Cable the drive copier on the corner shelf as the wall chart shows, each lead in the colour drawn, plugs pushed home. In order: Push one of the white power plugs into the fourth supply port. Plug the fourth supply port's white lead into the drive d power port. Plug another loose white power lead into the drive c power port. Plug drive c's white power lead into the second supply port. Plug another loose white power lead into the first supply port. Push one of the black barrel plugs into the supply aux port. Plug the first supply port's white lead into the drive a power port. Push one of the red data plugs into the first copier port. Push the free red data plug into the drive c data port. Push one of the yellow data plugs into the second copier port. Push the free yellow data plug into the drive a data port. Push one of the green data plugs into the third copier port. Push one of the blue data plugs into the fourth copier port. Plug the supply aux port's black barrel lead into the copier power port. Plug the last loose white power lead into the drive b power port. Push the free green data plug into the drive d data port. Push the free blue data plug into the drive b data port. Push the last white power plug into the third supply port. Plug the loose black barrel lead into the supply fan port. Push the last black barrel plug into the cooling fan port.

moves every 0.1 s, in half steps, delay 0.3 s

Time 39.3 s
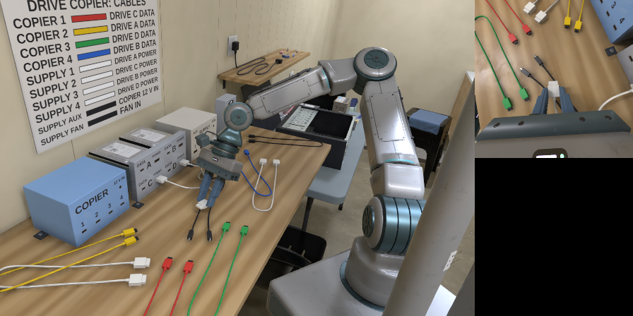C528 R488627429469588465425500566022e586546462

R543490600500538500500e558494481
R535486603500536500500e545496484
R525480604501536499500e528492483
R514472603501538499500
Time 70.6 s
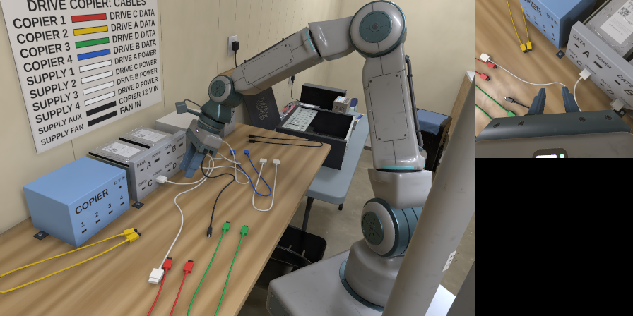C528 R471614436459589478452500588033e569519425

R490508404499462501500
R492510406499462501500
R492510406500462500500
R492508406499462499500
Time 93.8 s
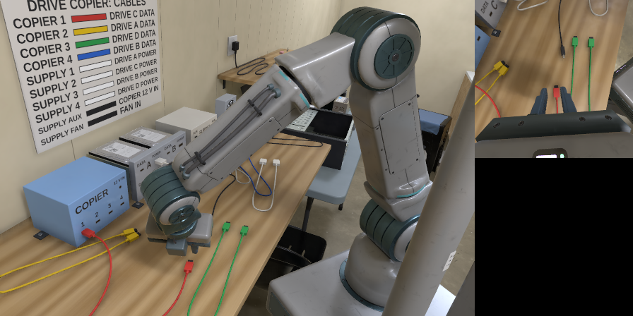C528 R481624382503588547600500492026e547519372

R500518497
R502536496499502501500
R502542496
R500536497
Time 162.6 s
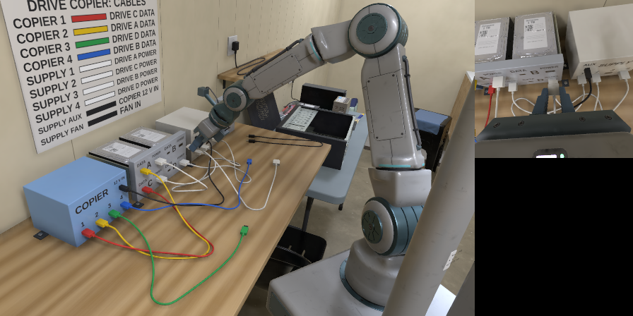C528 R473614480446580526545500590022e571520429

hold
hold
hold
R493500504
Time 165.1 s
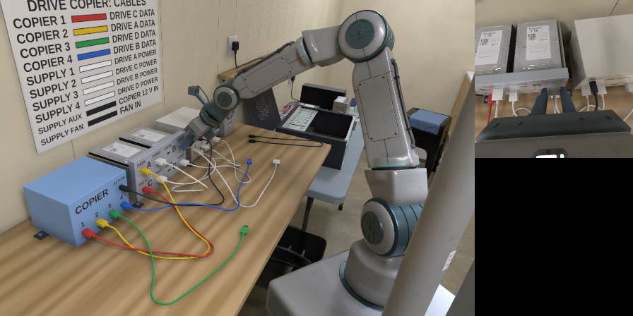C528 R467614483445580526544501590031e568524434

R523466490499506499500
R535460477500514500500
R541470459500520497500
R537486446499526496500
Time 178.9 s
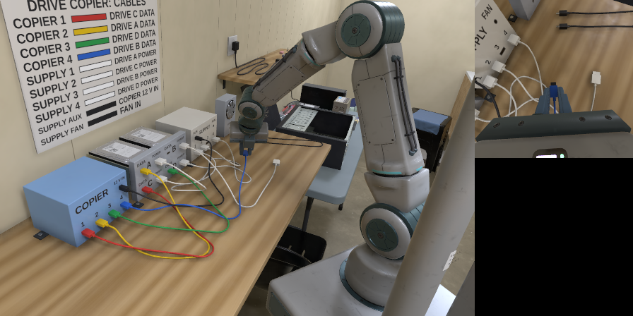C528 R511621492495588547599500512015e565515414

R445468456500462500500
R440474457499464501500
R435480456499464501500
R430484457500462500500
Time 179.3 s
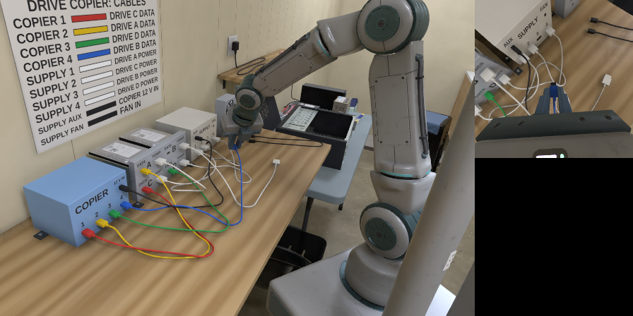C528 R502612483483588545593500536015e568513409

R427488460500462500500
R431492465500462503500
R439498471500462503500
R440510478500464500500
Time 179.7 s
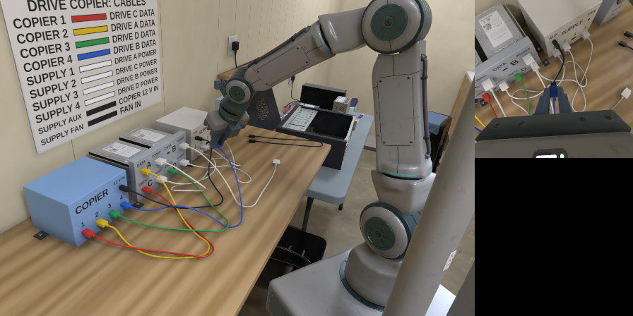C528 R486607472470588537577499564015e568513409

R440524486500466500500
R444534497499470501500e478526560
R456536504500474503500
R476524506501484501500
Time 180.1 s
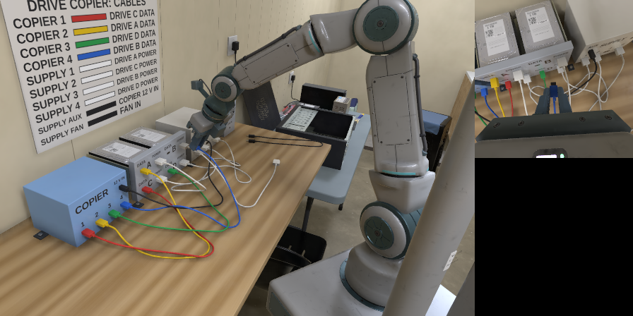C528 R474607466461588529559500580015e566515413

hold
R501500499
hold
hold
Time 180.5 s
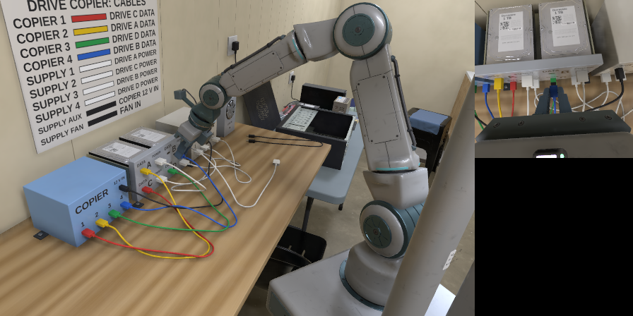C528 R465614467456587521543500590015e561520424

hold
R491500505499500499500
R482500510497500497500
R481502512
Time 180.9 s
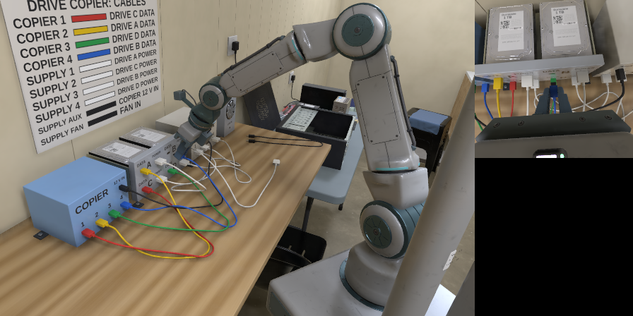C528 R465614466456587521543500590015e561520424

R484502509
R487498506
R488500505
R487500506
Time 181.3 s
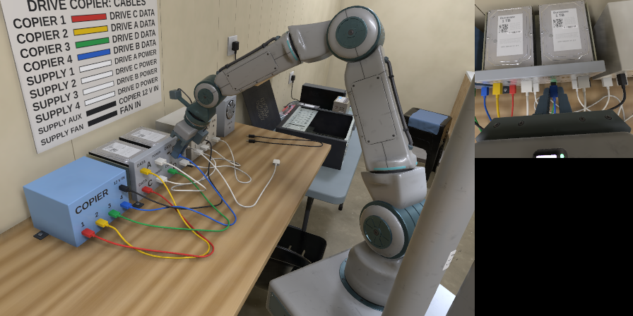C528 R461614468458588520543500590015e558522426

R481500509
R478500511500500503500
R474500513
hold
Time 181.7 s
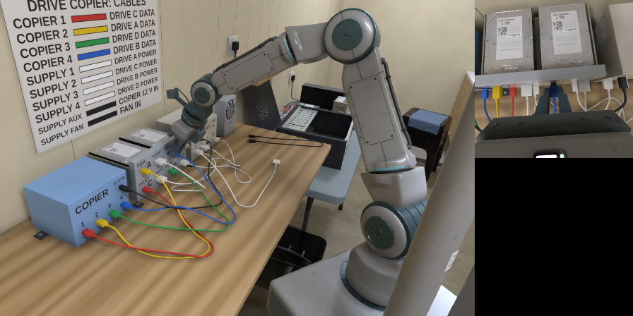C528 R460614469459589520544500590015e557523427

hold
R481500509
R490502506
R491500505
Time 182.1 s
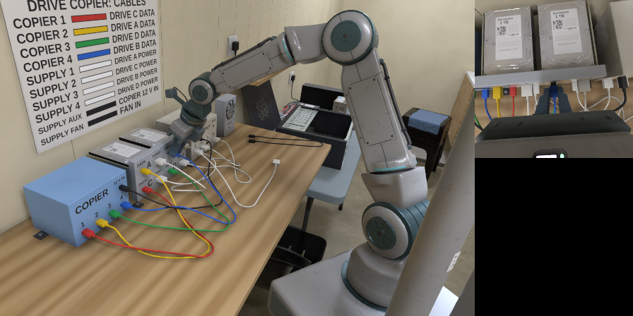C528 R460614469461590518544501590015e556524428

hold
R490500504
hold
hold
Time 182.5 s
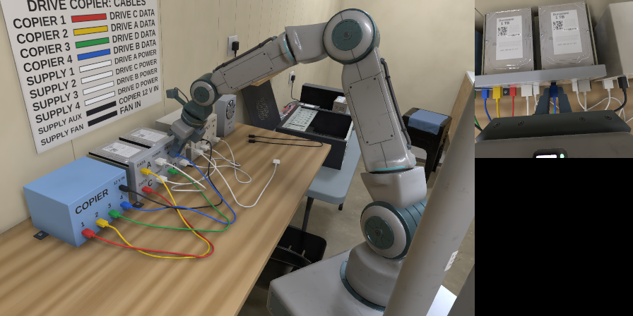C528 R460614469459589519544501590015e557523427

R499500501
R506500498
R512498492
R515498490501500499500
hold
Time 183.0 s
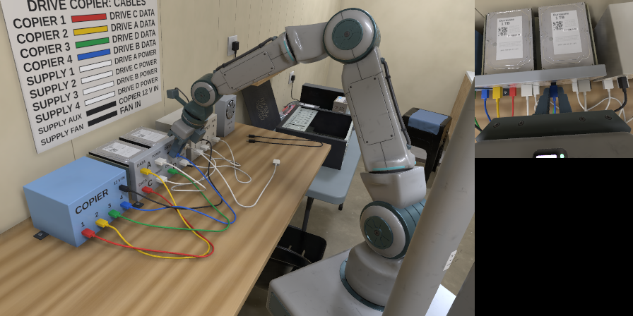C528 R461615468458588520544501590015e558522427

R503500497
hold
hold
R491498505
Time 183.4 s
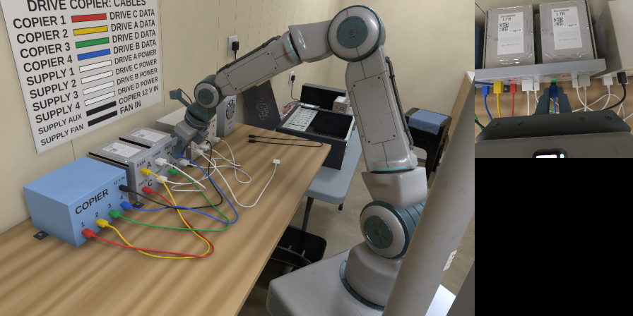C528 R463614467458589520544500590015e559521425

R484496509
R482498510
R485500508
R487500506
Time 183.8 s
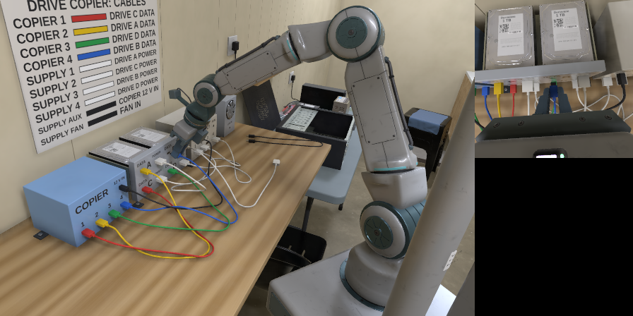C528 R461614468458589520544500590015e558522426

R483498507500500503500
R481498509
R480498510
R484498509
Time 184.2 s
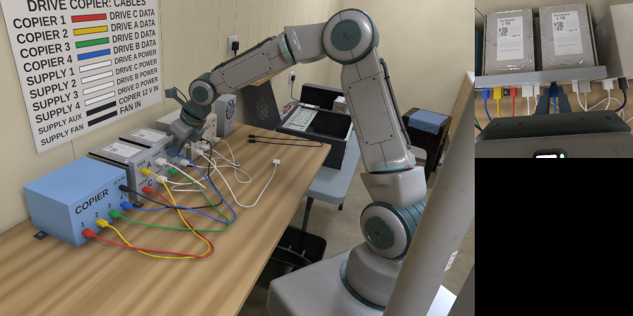C528 R460614468460589519544500590015e557523427

hold
R496498504
R503498500
R504498499
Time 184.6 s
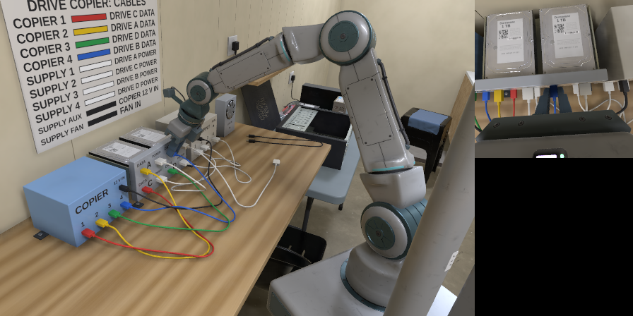C528 R459614469460589519544501590015e556524428

hold
hold
R504498499500500500518
hold
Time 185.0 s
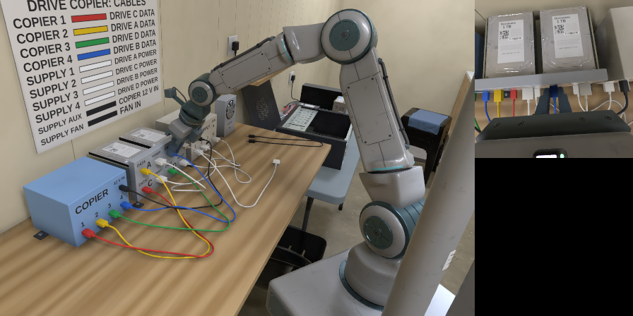C528 R459614469458588520543501590015e557523427

hold
hold
R506486498500502500500
R517464493500506500500
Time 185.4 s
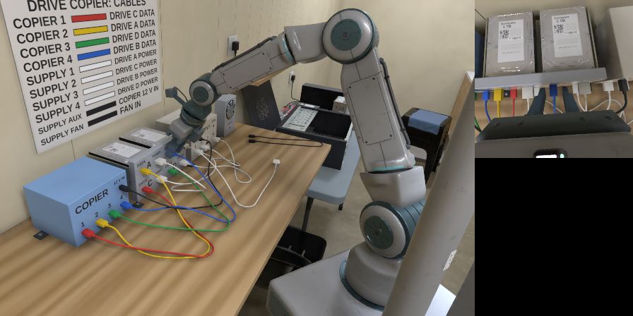C528 R459614469458588520543501590033e557523427

R534458496500512500500
R552470507500520500500
R561488521500526500500
R564502527501532499500
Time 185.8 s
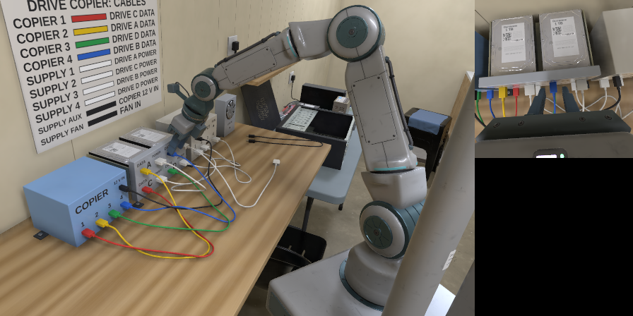C528 R463608468458588522548501588033e561520423

R568510531501536499500
R577514536500538500500
R587516541500538500500
R588516542500538500500
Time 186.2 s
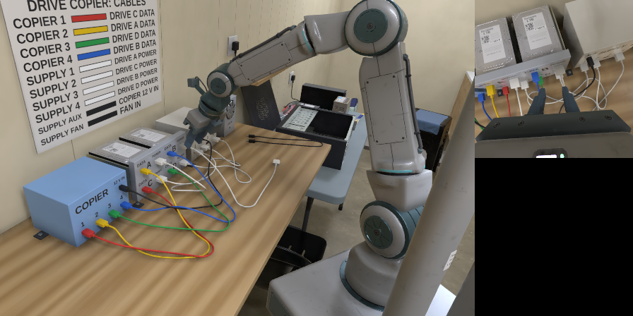C528 R475607473464588530564500577033e564517417

R587518541499538499500
R585516539500538500500
R588516539501536499500
R588516539501536499500
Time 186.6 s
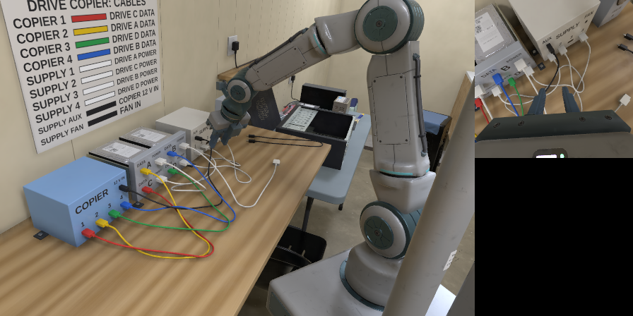C528 R493611481473588539583501556033e568514412

R588518539500538500500
R587518538500538500500
R584516535501538499500
R577514533500538497500
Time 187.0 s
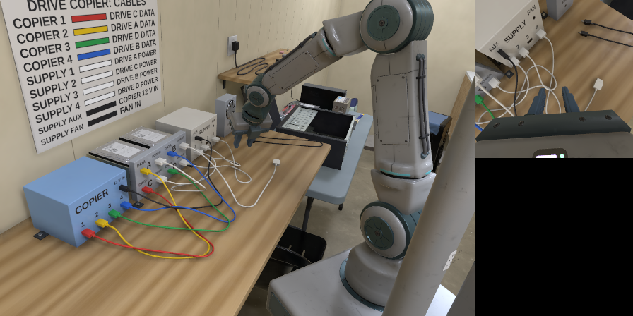C528 R512614490485588545595501531033e570513410

R565514528499536499500
R552514523500532500500
R546520518501526499500e497506518
R541530517501520499500
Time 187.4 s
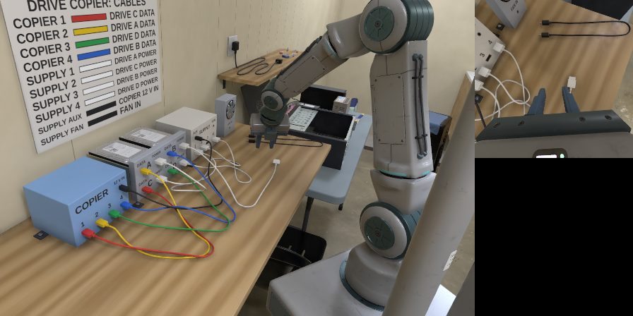C528 R530618498499588547600500503033e570514411

R533530513500514500500
R514516507
hold
hold
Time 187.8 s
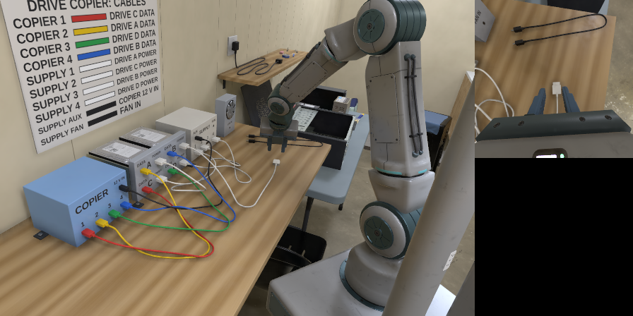C528 R539623502507588546599500484033e569515415

hold
R500518500
R499534499
R499540499500502500500
R500534500
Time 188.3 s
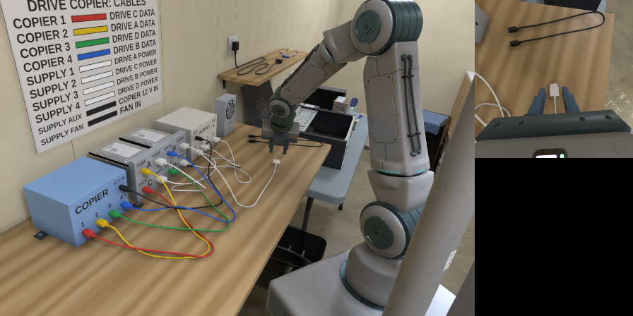C528 R540624502508588546599500483033e569516417

R500530500
R500526500
R499516499
hold
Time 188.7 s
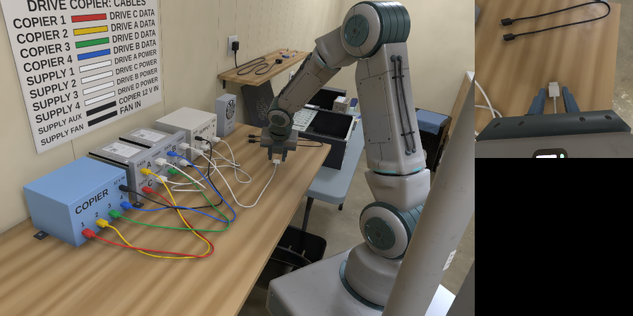C528 R540632502508588546598500482033e565518420

hold
R501502499500500500467
hold
hold
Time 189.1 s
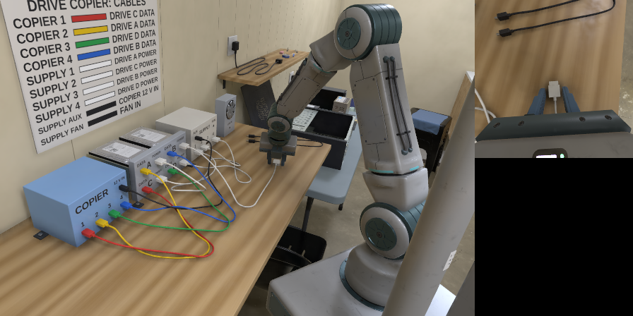C528 R540635502508588547598500482033e563519422

hold
R503498500
R501480501499494499500
R497458503500488500500
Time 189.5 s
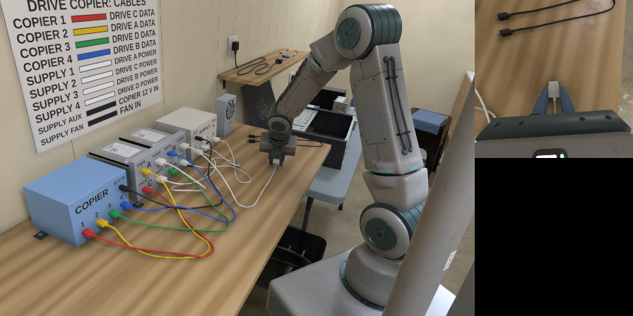C528 R540635502508588547598501482022e563519422

R489444502500478500500
R478442506500468500500
R470458511500464500500
R462476515500462500500
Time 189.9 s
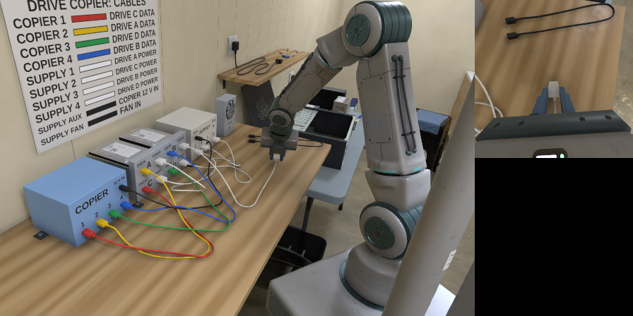C528 R540629502505588547599500489022e566517420

R452490515499462501500
R445496516499462501500
R439498519501462501500
R435500520501462501500
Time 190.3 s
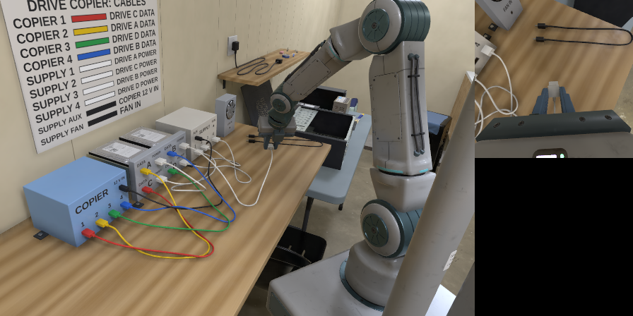C528 R532621505493588547599500516022e572515418

R434500521500462500500
R435500520500460500500
R434500519500460500500
R437500519501462501500
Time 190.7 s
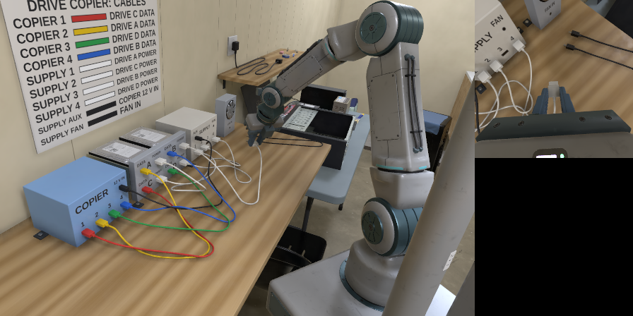C528 R517621509478588542589500546022e574519428

R442502516501462501500
R451504514499462501500
R454510514499464501500
R452520515501466501500
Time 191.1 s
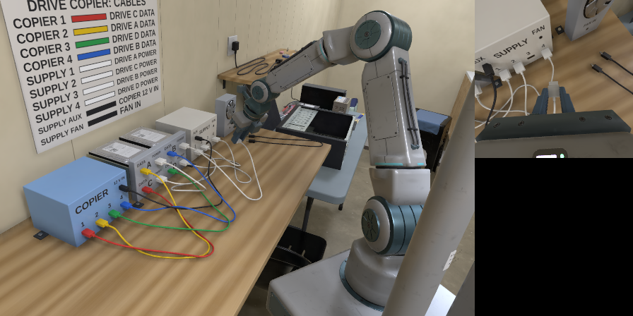C528 R503621513467588534571500570022e576525439

R451532514501466501500e503554561
R458538513500470500500e502556560
R477526510500482500500
hold
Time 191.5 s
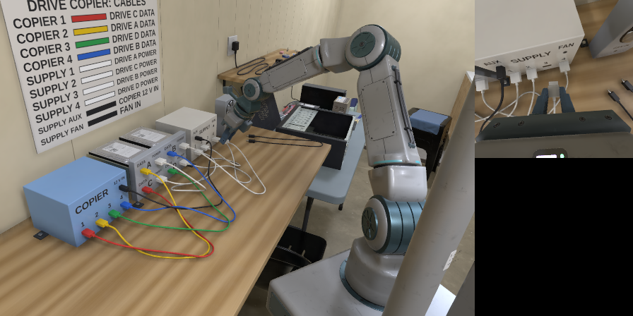C528 R493625516459588524550500586022e578535452

hold
hold
hold
R490500504501500499500
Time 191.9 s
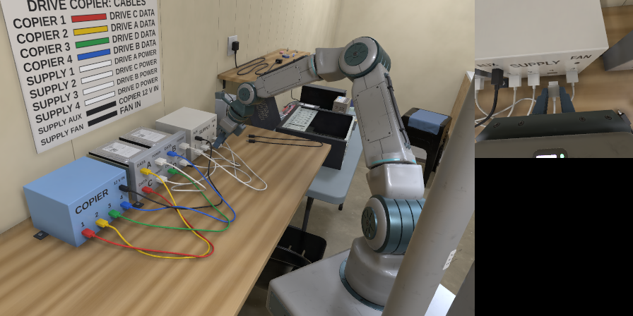C528 R490629517457588520543500590022e578540456

R481500509506498498500
R480500510
R483500507
R487500506
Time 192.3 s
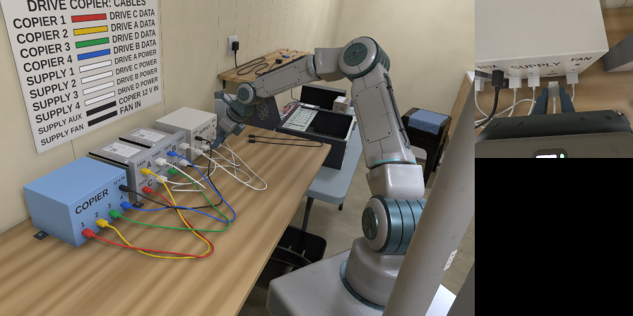C528 R488629518458588522543498590022e576540456

R487500506
R485500508
R484500509
R480500510
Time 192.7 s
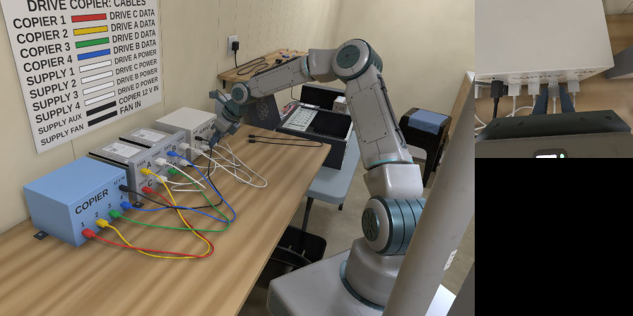C528 R485629519458588522543498590022e573542457

R477500513
R477500513
R483500507
R494500502
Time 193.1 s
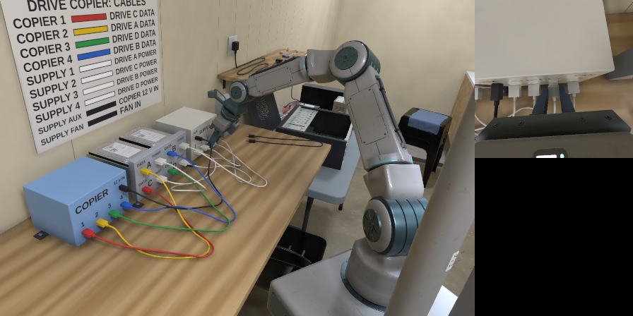C528 R484629520459589521542498591022e572543458

R501500499
R504500499
hold
hold
